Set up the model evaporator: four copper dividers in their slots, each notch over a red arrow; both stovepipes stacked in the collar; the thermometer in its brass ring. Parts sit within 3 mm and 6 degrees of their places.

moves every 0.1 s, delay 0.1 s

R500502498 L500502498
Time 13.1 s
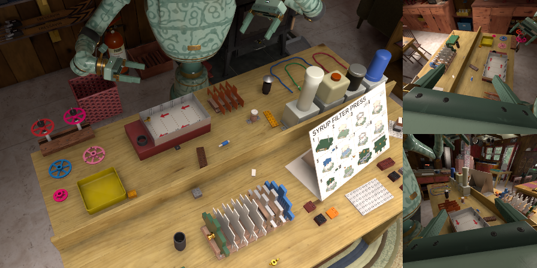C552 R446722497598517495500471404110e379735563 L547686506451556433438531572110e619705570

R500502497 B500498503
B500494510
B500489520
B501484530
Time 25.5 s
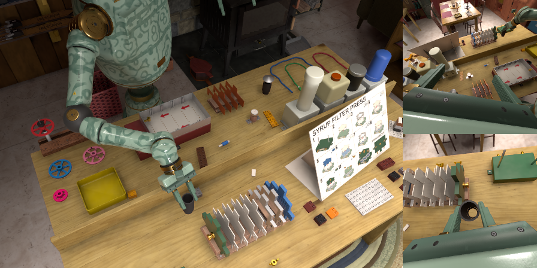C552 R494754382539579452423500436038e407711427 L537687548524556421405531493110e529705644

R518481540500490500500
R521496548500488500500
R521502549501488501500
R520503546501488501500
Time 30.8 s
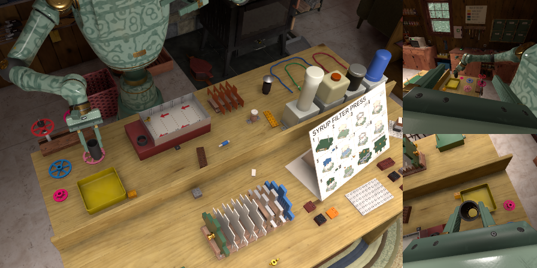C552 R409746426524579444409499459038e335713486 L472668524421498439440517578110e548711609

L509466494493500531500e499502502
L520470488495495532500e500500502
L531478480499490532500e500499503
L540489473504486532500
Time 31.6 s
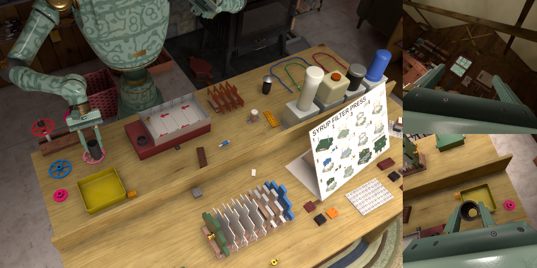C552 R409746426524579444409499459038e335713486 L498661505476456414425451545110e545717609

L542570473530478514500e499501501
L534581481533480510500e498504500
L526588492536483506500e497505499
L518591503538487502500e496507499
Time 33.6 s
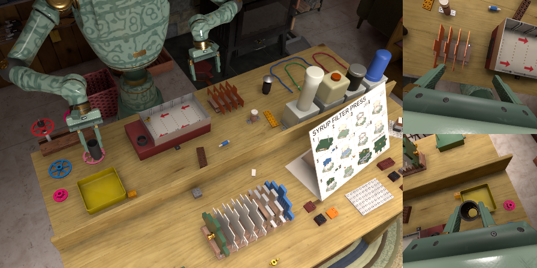C552 R409746426524579444409499459038e335713486 L508761537517594469412500453110e540723612

hold
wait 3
L504505499
hold
L504504499
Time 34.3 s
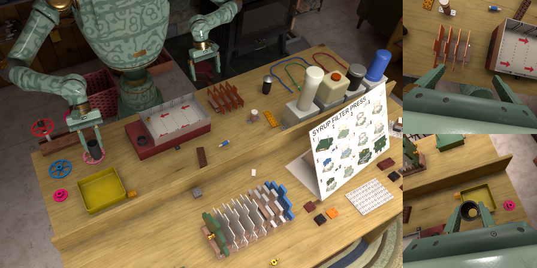C552 R409746426524579444409499459038e335713486 L508762536517594469412500453110e540723612

hold
L502503500
L502503500
L504505499499500500460
L507510497496500498460
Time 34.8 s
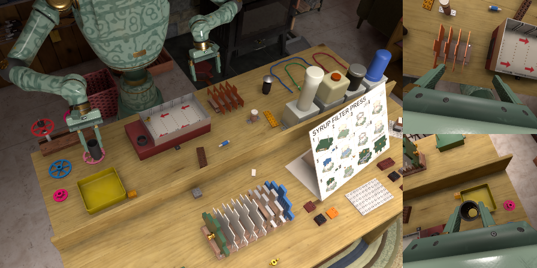C552 R409746426524579444409499459038e335713486 L508762536517594469412500453110e540723613

L509514495494500496460
L509516494493500496460
L510516494493500496460
L510517494492500496484
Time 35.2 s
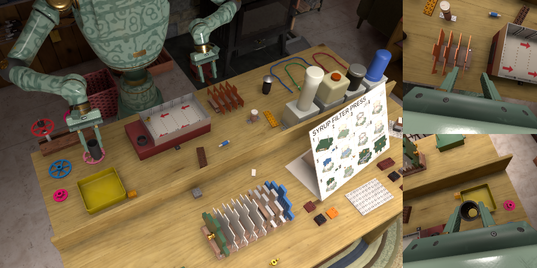C552 R409746426524579444409499459038e335713486 L511767534522589461412500453027e539724617

L509517494492500496500
L509516494492500496500
L510516493493499496500
L510518493493499497500
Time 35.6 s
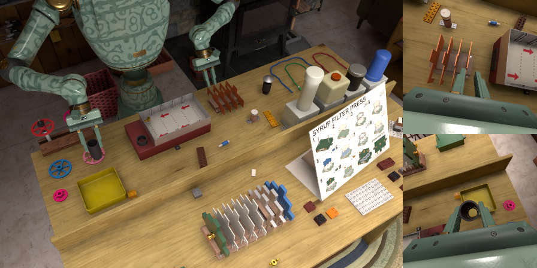C552 R409746426524579444409499459038e335713486 L515774532527583451412501452020e537725621

L511520490494500497500
L511523487
L510524484
L509522485
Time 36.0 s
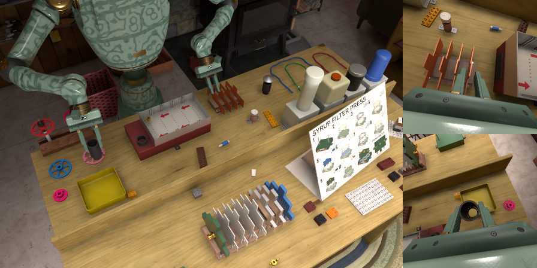C552 R409746426524579444409499459038e335713486 L519782527531578445412501452020e535728619

L507518489
hold
L502504499
L502503500500500500480
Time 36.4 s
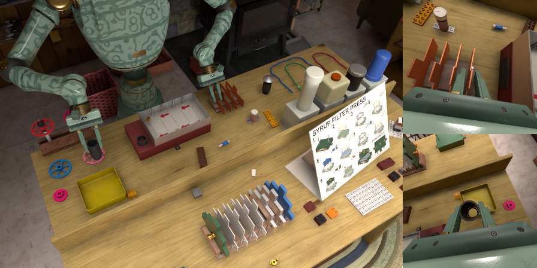C552 R409746426524579444409499459038e335713486 L521787523530578445412501452020e534730617

hold
hold
hold
hold
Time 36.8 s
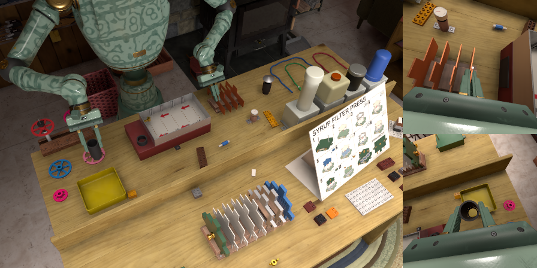C552 R409746426524579444409499459038e335713486 L521787523531578445412501452002e534730617

hold
L501493499
L501483499
L497473495
L491467491501500501500
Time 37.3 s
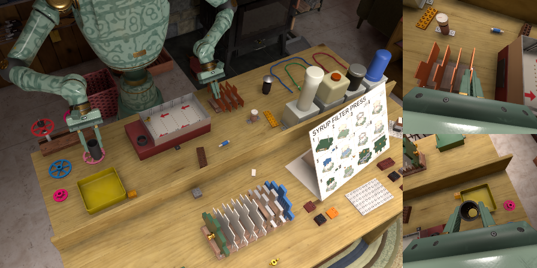C552 R409746426524579444409499459038e335713486 L520779523530578445412501452002e536728617

L485463486
L480464482501500500500
L475468477501500500500
L471475474501500501500
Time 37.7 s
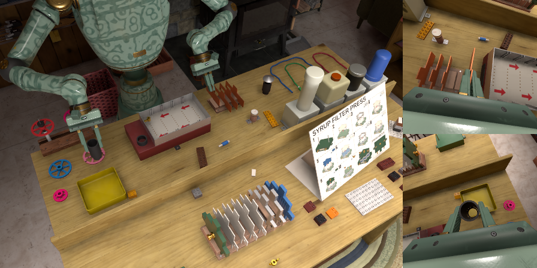C552 R409746426524579444409499459038e335713486 L511763516530579447412501452002e533732605

L466485471501500501500e465527455
L463494469e459525455
L462499468501500501500e458520457
L463501469501500501500e458515460
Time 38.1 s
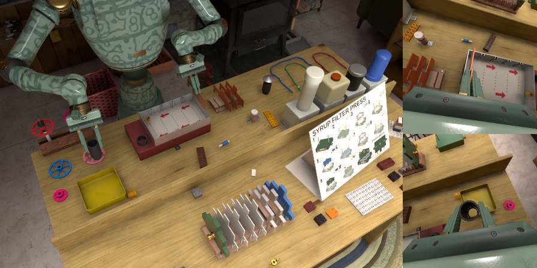C552 R409746426524579444409499459038e335713487 L494758502529581448413501451002e520741586

L462503469e457511462
L462503469501501501500
L464502470
L467504473
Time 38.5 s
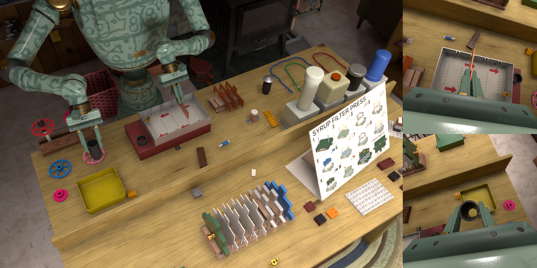C552 R409746426524579444409499459038e335713486 L477758489528582450412501452002e505742569

L477508481500500501500
L488512490
L497510496
hold
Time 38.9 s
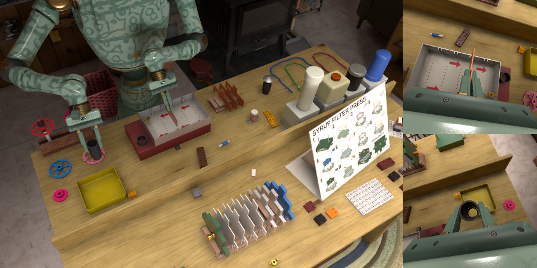C552 R409746426524579444409499459038e335713486 L470761484528582450412500452002e500740564

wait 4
L501502499
hold
hold
hold
L501507500501500500505
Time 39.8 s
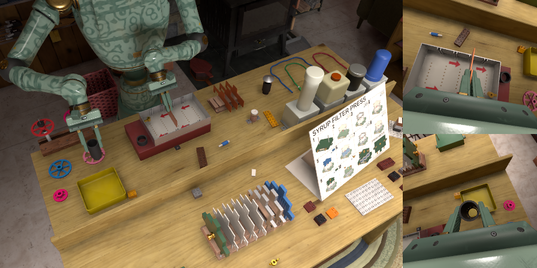C552 R409746426524579444409499459038e335713486 L470761484528582450412500452002e500740564

L501511500
L501512499501500499500
L501512499
L501510499498500499500
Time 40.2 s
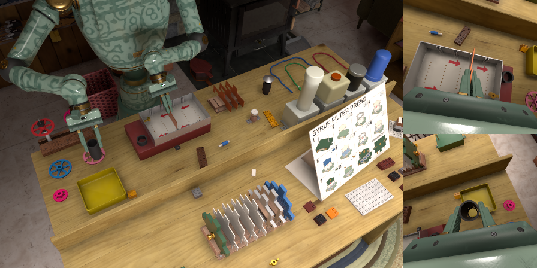C552 R409746426524579444409499459038e335713486 L470765484529582451413502452002e500741565

L501508499496500499500
L500509500496501498500
L500512501497501498500
L501515500
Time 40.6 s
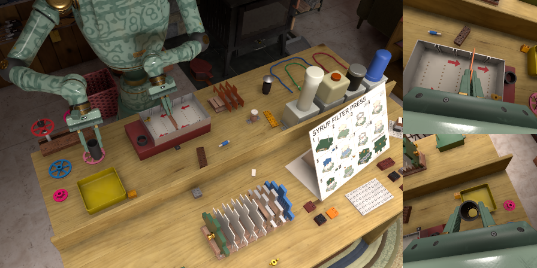C552 R410746426524579444409499459038e335713486 L470768484531579446412502452002e502741566

L501517500
L501517500
L501516499
L501511499
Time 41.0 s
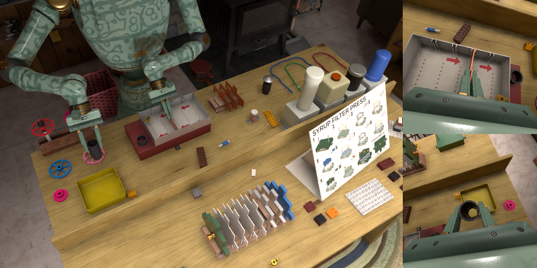C552 R409746426524579444409499459038e335713486 L470774484531578446412502452002e503741567

hold
hold
L501506499500500501515
hold
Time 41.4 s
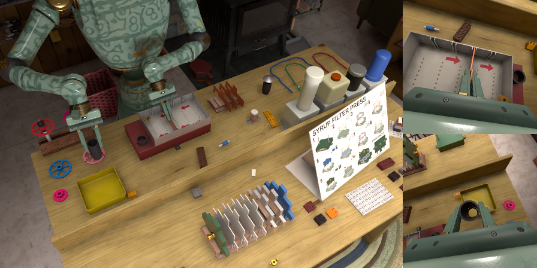C552 R409746426524579444409499459038e335713486 L470775484531578445412501452012e503741567

L502505499
hold
L501500500
L500493502
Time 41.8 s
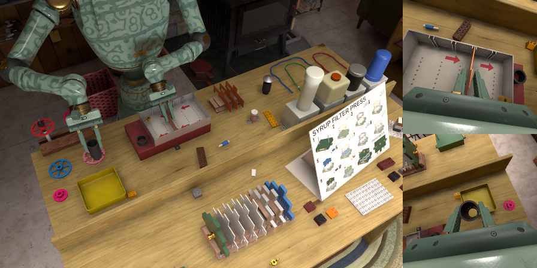C552 R409746426524579444409499459038e335713487 L470775484531578445412501452017e503741567

L499484505
L502475511502500500500
L508471517504500501500
L523481522506500503500
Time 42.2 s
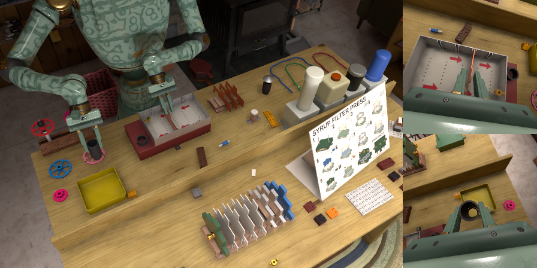C552 R409746426524579444409499459038e335713486 L470764489530580447412501452017e502743570

L537496526510499505500
L544504528512499506500
L545506528512500506500
L545506529512500506500
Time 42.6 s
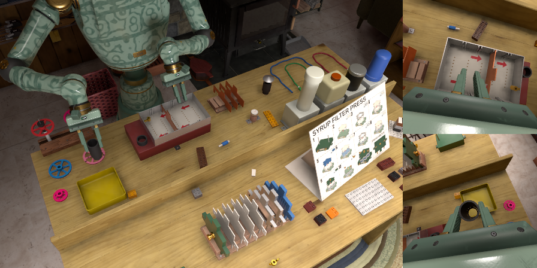C552 R410746426524579444409499459038e335713486 L487763502523589460412501452017e511744580

L544506529512500506503
L545506529513500506500
L545506528513500506500e520492520
L545507528513500506500e522489521
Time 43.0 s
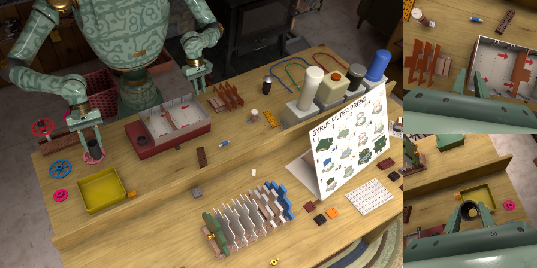C552 R409746426524579444409499459038e335713486 L506764515514596477412501452020e520741590

L544509528513500507500e524486522
L540514527512499507500e521487521
L535519523511499506500e516490519
L527519516509500504500e511493514
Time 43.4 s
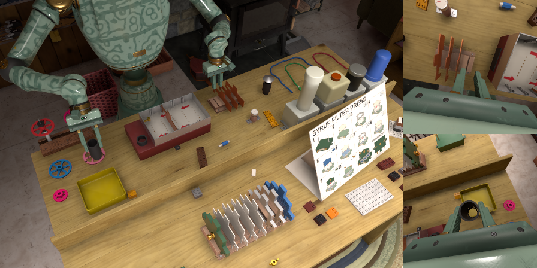C552 R409746426524579444409499459038e335713487 L522768527503600494412500452020e527737597

L519515510506500502500e507495510
L510509504503500501500e505497508
Le504497506
hold
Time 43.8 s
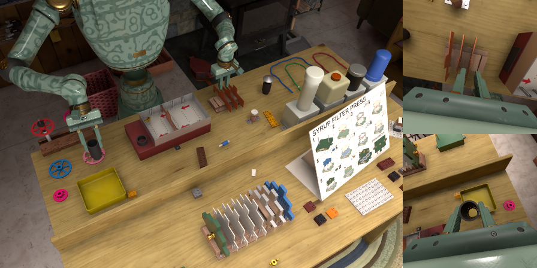C552 R409746426524579444409499459038e335713486 L526772530501600500412501452020e528737598

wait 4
L504503498
hold
hold
L502502499
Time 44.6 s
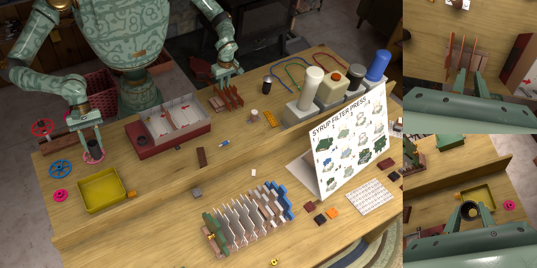C552 R409746426524579444409499459038e335713486 L527772530501600500412501452020e528736598

hold
L502508499
L501517500
L500525500
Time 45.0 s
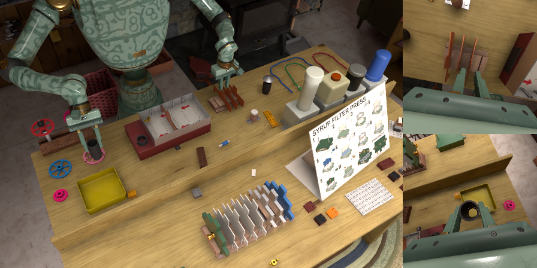C552 R409746426524579444409499459038e335713486 L526774530501600500412501452020e527738599

L501530500e485512510
L502529499e485512509
L503525499
L502518499
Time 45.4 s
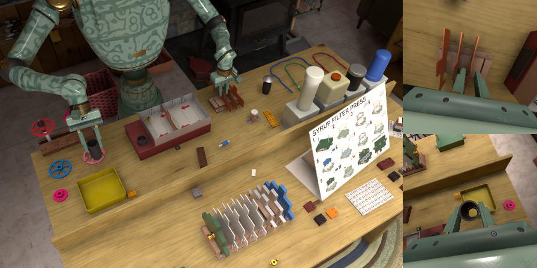C552 R409746426524579444409499459038e335713486 L526785530501600500412501452020e521742600

L502510499
hold
hold
L502503499500500500479
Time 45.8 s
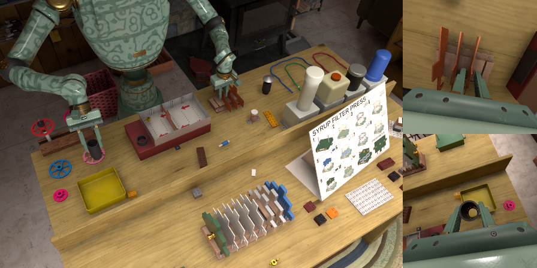C552 R409746426524579444409499459038e335713486 L526787530501600500412501452020e521743600

hold
hold
hold
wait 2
L502493499
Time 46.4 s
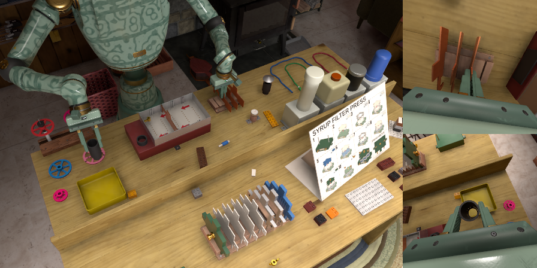C552 R409746426524579444409499459038e335713486 L526787530501600500412501452002e521743600

L502482499
L503471498
L502461497500499501500
L497456495501491501500e536467496
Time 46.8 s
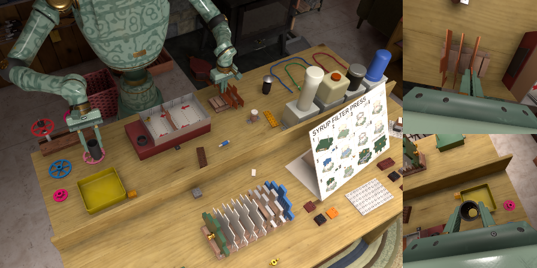C552 R409746426524579444409499459038e335713486 L526774530501600500413501451002e527738599

L491456492501480501500e539459491
L484464488501466502500e532461484
L476473482501455502500e522467477
L470482477500449502500e512474471
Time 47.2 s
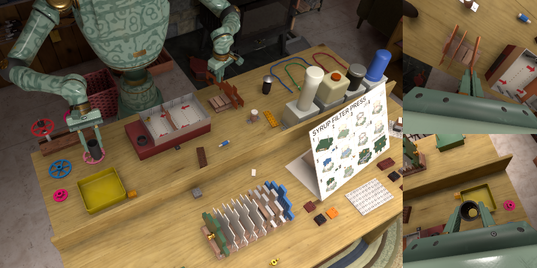C552 R409746426524579444409499459038e335713487 L518757525500600501445501417002e539724590

L466490473499449502500e504481468
L463497471499450502500e497486465
L461500469499449502500e491488462
L460501468498449501500e487489461
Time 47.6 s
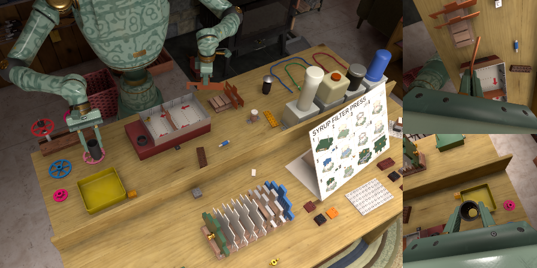C552 R409746426524579444409499459038e335713486 L501754513498600499520499402002e537718575

L461501469498450501500e484489461
L460501468498449502500e480489460
L460501468498449502500e476487459
L460501468499450501500e472486460
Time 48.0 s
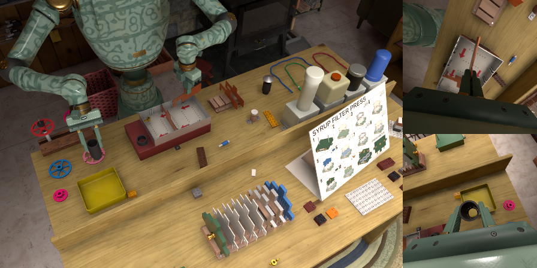C552 R409746426524579444409499459038e335713486 L483754500500600495583497444002e528715559

L460501469499449501500e468485461
L460501469498449501500e465484463
L461501469498451501500e462485466
L466507472498457501500
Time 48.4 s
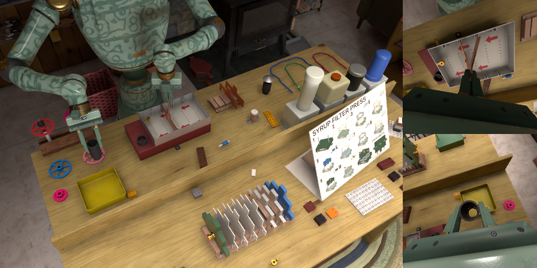C552 R409746426524579444409499459038e335713486 L465754487503600495599498517002e513710543

L473513478498466501500
L485518487499480501500
L496519494499493501500
L501513498
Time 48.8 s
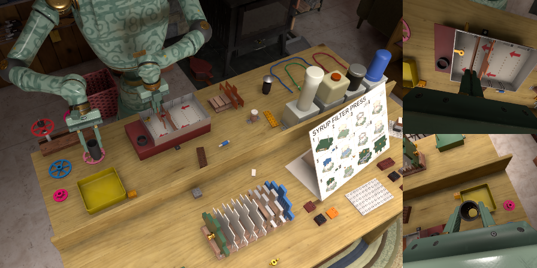C552 R409746426524579444409499459038e335713486 L457761481504600494588499548002e504711539

hold
hold
hold
L501502498
L501502498500500500505
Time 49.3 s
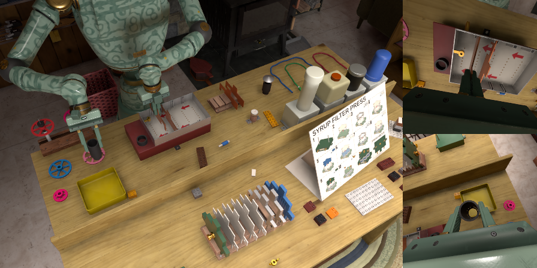C552 R409746426524579444409499459038e335713486 L457762481504600494588499548002e504712540

L501505498
L501509498501500500500
L501510499
L500509499501500501500
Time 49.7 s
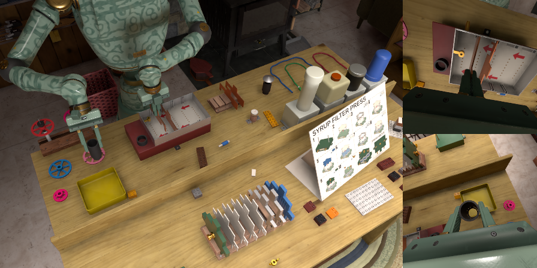C552 R409746426524579444409499459038e335713486 L458764481505600495588499548002e502713540

L500508499502500502500
L501508498504500503500
L502510497504500503500
L502511497503500501500
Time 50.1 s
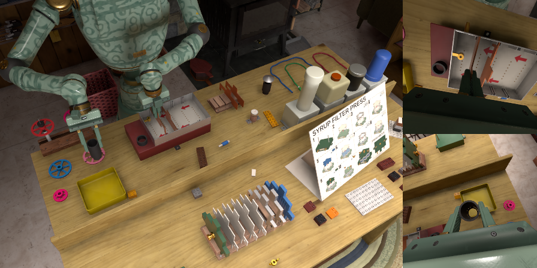C552 R409746426524579444409499459038e335713486 L457767481501600499588499548002e501714540

L502513497
L501516498
L501516498
L501514498
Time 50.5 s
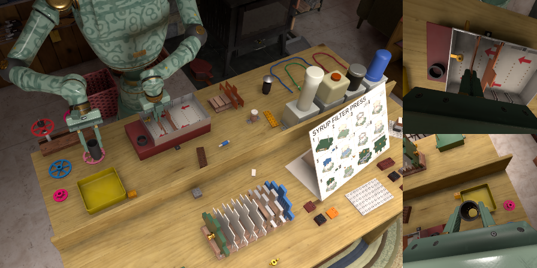C552 R409746426524579444409499459038e335713486 L457773481501600501588498548002e498716540

L501510498
L501505499500500501500
hold
hold
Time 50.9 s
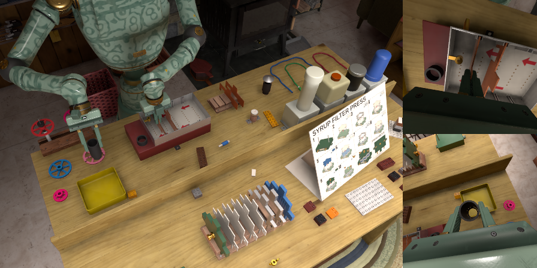C552 R409746426524579444409499459038e335713486 L458775481501600500588499548002e498717540

L501505499500500500516
hold
hold
L502502498
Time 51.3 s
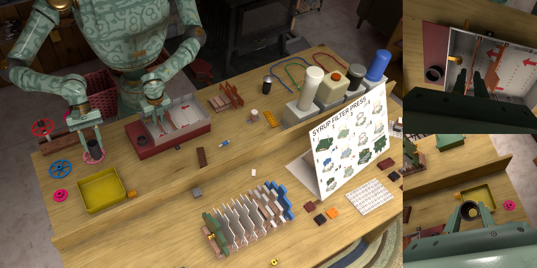C552 R409746426524579444409499459038e335713486 L457776481501600501588499548018e498717541

L502500498
L502493498
L502483498
L505472501
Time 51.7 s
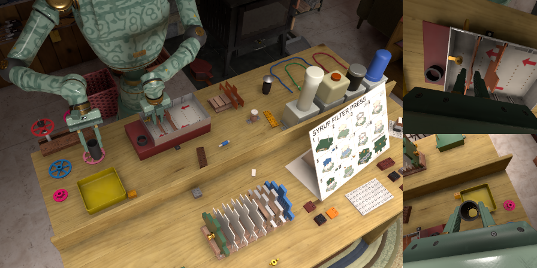C552 R409746426524579444409499459038e335713486 L458773481501600500588499548018e499715540

L511466505
L524478514
L537493523
L544501528e539502525
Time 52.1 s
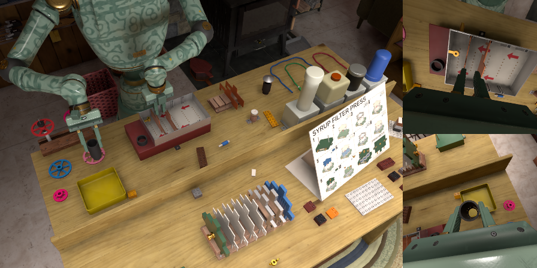C552 R409746426524579444409499459038e335713486 L464761486501600500588499548018e513712544

L544504529e537502528
L543505528e535500529
L543505528e534499531
L544505528e531497533
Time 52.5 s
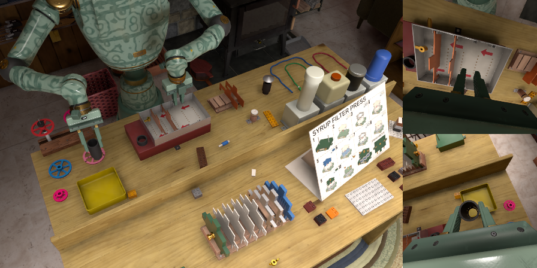C552 R409746426524579444409499459038e335713486 L483761498501600499588500548018e529714559

L544504528e529496535
L544504529e527495536
L544505529e525494538
L544504527e522492539
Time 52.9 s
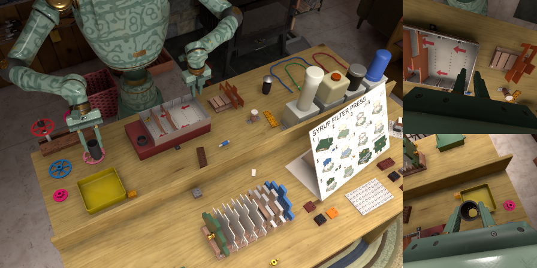C552 R409746426524579444409499459038e335713486 L502762512501600500588500548018e541713576

L543504527e519491539
L543506527e516491540
L542509526
L539515524
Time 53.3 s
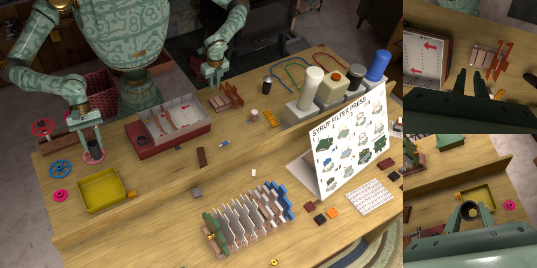C552 R409746426524579444409499459038e335713487 L520764524500600500588500548018e547710593

L535519522
L526518515
L517515509
L509509504
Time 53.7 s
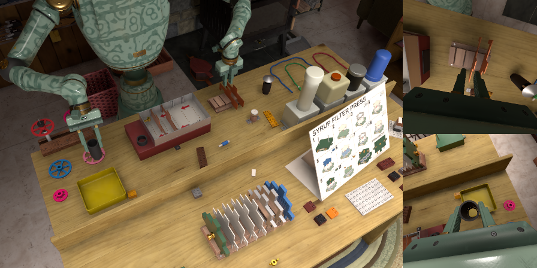C552 R409746426524579444409499459038e335713486 L533770533500600500588500548018e548710602

L504504500
hold
hold
L502512500
L503522500
